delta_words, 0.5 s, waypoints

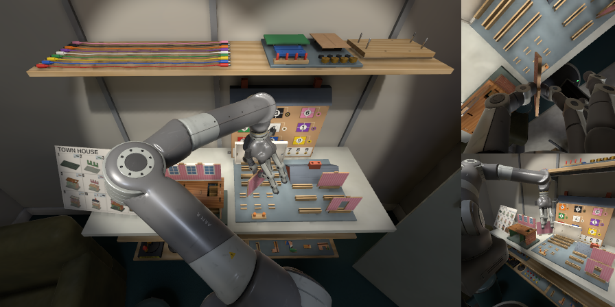R 107 631 543, 8 100 -5, 73 -9 -67, 0, tips 0 -13 175, 30 95 177, 0 9 177, -30 98 175. Base. Camera 889, 0 70 72, 100 0 0

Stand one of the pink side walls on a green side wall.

R left 190 up 30 near 19 ccw 21t500521490i500500500m500467481r500500500 B500500500
